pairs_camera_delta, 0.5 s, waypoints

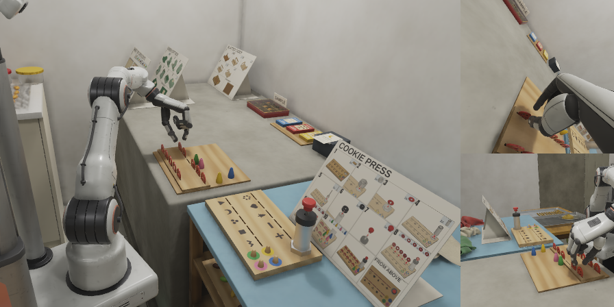R -213 -71 1548, 15 98 16, 94 -19 28, 6, tips 21 47 176, 22 86 178, 9 62 106, -14 57 94, -30 55 84. Base. Camera 1520, 6 -90 -44

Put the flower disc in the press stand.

position x=+0 y=+15 z=+5 rotation rx=-0.2 ry=+0.2 rz=-0.4 grip=-6 thumb thumb_x=+0 thumb_y=+5 thumb_z=+0 index index_x=+0 index_y=-4 index_z=+0 middle middle_x=+0 middle_y=+0 middle_z=+0 ring ring_x=+0 ring_y=+0 ring_z=+1 little little_x=+0 little_y=+0 little_z=+0 | base forward=+0 left=+0 turn_left=+0.0
